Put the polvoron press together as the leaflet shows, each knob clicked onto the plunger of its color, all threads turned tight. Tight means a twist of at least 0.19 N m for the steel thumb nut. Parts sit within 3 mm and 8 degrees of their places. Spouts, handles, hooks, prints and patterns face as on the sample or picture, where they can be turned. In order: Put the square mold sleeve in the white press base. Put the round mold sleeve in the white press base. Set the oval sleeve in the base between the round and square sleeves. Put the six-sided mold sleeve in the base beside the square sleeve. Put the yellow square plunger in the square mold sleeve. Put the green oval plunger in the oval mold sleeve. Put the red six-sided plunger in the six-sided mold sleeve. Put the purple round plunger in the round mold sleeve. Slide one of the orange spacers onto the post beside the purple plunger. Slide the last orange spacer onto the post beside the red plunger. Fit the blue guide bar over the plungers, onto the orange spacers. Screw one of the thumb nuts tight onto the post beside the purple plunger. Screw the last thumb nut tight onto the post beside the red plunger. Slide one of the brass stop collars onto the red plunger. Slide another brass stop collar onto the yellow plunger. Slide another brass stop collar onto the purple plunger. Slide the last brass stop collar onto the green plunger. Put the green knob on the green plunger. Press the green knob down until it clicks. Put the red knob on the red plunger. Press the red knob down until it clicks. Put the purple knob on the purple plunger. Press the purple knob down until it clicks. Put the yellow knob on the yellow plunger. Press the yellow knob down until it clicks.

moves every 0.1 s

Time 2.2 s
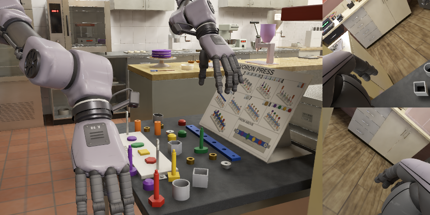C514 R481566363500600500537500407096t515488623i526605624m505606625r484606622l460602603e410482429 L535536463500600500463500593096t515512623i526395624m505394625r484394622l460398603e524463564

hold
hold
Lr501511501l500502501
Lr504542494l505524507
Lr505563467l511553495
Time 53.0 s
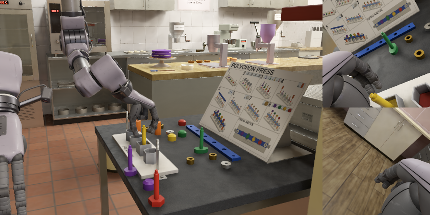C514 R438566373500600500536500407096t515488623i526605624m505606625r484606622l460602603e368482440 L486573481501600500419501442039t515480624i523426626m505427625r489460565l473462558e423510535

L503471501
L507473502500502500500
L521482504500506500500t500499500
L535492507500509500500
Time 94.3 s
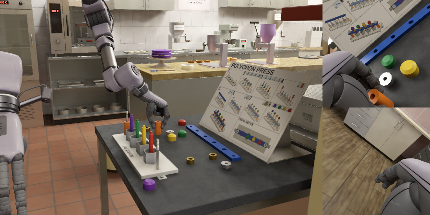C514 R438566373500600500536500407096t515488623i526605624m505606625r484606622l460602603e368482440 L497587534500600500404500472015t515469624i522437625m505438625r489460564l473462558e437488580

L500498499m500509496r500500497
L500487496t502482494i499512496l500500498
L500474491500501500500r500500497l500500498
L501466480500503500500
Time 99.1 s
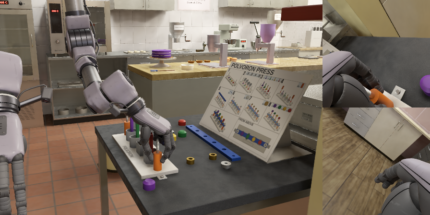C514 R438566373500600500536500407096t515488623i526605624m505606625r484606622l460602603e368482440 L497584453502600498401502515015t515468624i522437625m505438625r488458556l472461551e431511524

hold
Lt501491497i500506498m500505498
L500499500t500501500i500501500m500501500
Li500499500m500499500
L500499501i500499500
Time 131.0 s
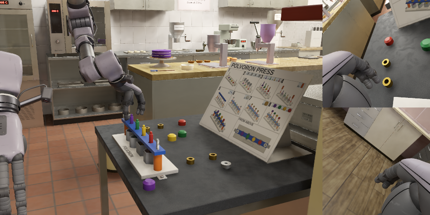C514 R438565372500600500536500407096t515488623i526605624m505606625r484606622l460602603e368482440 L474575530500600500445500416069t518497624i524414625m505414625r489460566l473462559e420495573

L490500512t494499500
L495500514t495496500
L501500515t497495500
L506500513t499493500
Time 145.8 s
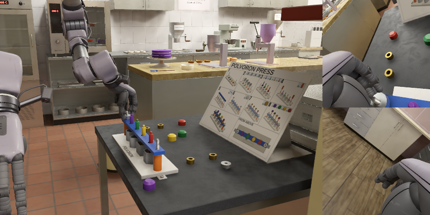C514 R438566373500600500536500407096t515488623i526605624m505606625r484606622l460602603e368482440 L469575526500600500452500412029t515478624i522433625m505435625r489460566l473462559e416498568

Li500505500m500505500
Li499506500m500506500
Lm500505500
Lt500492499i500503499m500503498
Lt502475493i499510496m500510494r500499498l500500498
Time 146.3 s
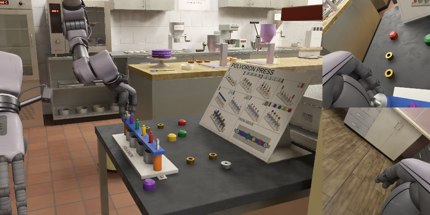C514 R438566373500600500536500407096t515488623i526605624m505606625r484606622l460602603e368482440 L469575526500600500452500412025t515479625i522438626m505440626r489460566l473462559e416498568

Lt504461485i499517492m500517490r500500497
Lt505458482i498520491m500520489r500500497l500500497
Lt505459482i498521491m500521489r500500497
Lr500500497l500500498
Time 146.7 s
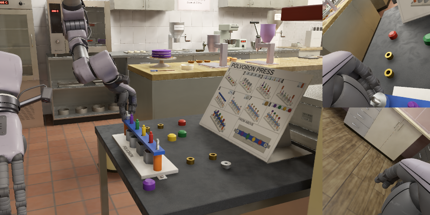C514 R438566373500600500536500407096t515488623i526605624m505606625r484606622l460602603e368482440 L469575526500600500452500412020t515475624i522439625m505440625r489460562l473462556e416498568

Lr500500497l500500498
Lr500500497l500500498
L500500500500501500500
L500500500500508500500r500499498l500499498
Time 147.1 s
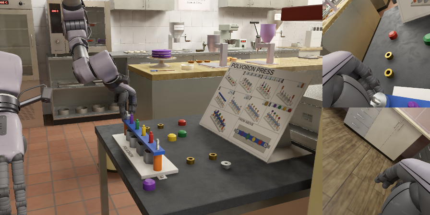C514 R438566373500600500536500407096t515488623i526605624m505606625r484606622l460602603e368482440 L469575526500600500452500413020t515474624i522439625m505440625r489460559l473462554e416498568

L500500500500516500500
L500500500500521500500
L500500500500522500500r500499498l500499498
L500500500500522500500
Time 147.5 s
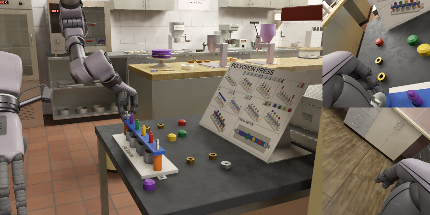C514 R438566373500600500536500407096t515488623i526605624m505606625r484606622l460602603e368482440 L469575526500600500433500426020t516474624i522439625m505440625r488459557l473461553e412495571

L500500500500521500500
L500500500500521500500
L500500500500521500500
L500500500500522500500
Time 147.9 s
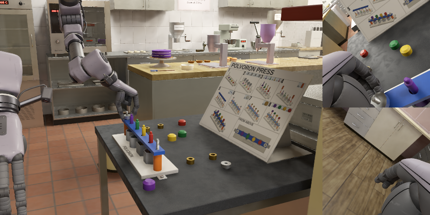C514 R438566373500600500536500407096t515488623i526605624m505606625r484606622l460602603e368482440 L470575525500600500412500453020t517474624i522439625m505440625r488458556l472461551e410491577

L500500500500522500500t502459481r500499500l500499500
L500499500499522500500
L500500500499521500500
L500500500500521500500
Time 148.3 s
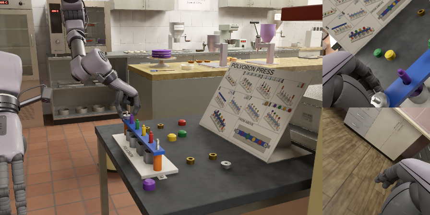C514 R438566373500600500536500407096t515488623i526605624m505606625r484606622l460602603e368482440 L470575525500600500401500483019t518474624i522439625m505440625r488457556l472460551e411485583

L500499500500521500500t500460482
L500500500500522500500
L500500500499522500500
L500499500499522500500
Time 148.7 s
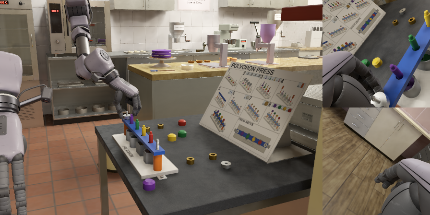C514 R438566373500600500536500407096t515488623i526605624m505606625r484606622l460602603e368482440 L470575525500600500401500514019t518474624i522439625m505440625r488457556l472460551e415480588

L500500500500521500500
L500500500500516500500
L499499500500511500500t497460482i498522491m500519490
L499500500500509500500
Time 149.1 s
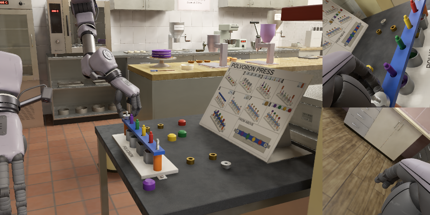C514 R438566373500600500536500407096t515488623i526605624m505606625r484606622l460602603e368482440 L470575525500600500406500535019t520474624i522439625m505441625r488457556l472460551e420476592

L500500500500508500500
L500500500500508500500t495461482
L500500500500500500500
hold
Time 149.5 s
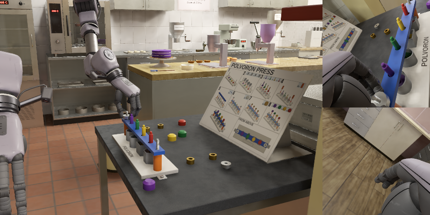C514 R438566373500600500536500407096t515488623i526605624m505606625r484606622l460602603e368482440 L470575525500600500409500542019t520473624i522438625m505441625r488457556l472460551e422475593

L500500500500498500500t494461482
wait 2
L500499501t496465486i499519493m500517492
Lt497485496i499508498m500507497
Lt500501500i500500499m500501500
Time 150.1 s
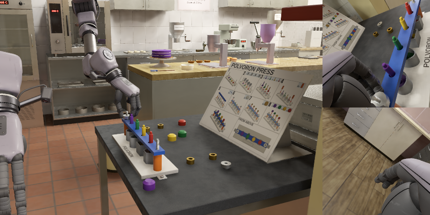C514 R438566373500600500536500407096t515488623i526605624m505606625r484606622l460602603e368482440 L469575525500600500408500540020t519474624i522438626m505440625r488457556l472460551e421476592

L500499500i500500499m500500499
Lt499500500i500500499m500499500
Lt499500499i500499500
L500499500t499501499i500498500m500498499
L500496500t498505499i501494500m500493499r500501502l500501502
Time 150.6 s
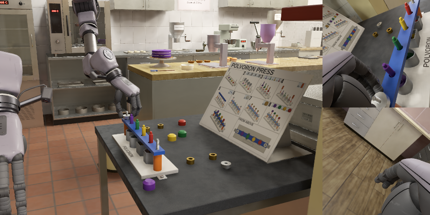C514 R438566373500600500536500407096t515488623i526605624m505606625r484606622l460602603e368482440 L469574525500600500409500541024t520476624i522436625m505438626r488457556l472460551e421475593

L501486499t496508500i501491500m500487499r500501505l500501504
L503477497t496508501i501490500m500487500r500501505l500501504
L510476488500499500500t498507501i501491501m500490501r500501505l500501505
L518481478500498500500t499503500i501494500r500501505l500501504
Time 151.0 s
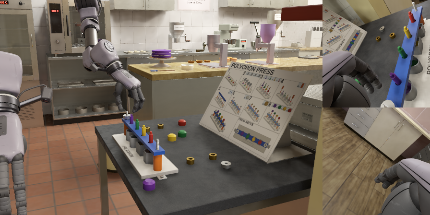C514 R438566373500600500536500407096t515488623i526605624m505606625r484606622l460602603e368482440 L470568524500600500409500541044t516484624i523425625m505425625r488458561l473461555e424472595

L526490467500496500500r500501504l500501503
L532496462500496500500t500499500m500499500r500501503l500501502
L534499458500496500500
L534500460500495500500
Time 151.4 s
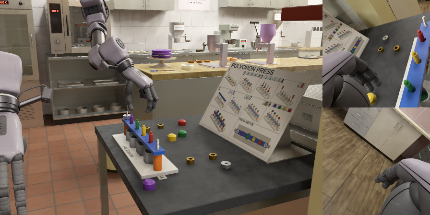C514 R438566373500600500536500407096t515488623i526605624m505606625r484606622l460602603e368482440 L484564508500600500406500535050t515486624i523421625m505421626r489460566l473463559e433482586

L534500458500495500500
L535499459500496499500
L533499460501496499500
L533500460500495500500
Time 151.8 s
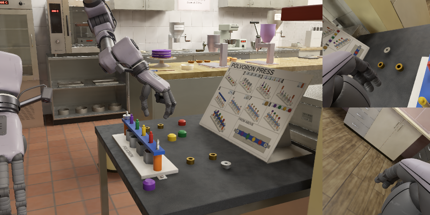C514 R438566373500600500536500407096t515488623i526605624m505606625r484606622l460602603e368482440 L498564491500600500404500529049t516485624i523421625m505421626r489460566l473463559e442495570

L534502458500495500500
L535504459500496499500
L534506460500496499500
L532509461500496500500
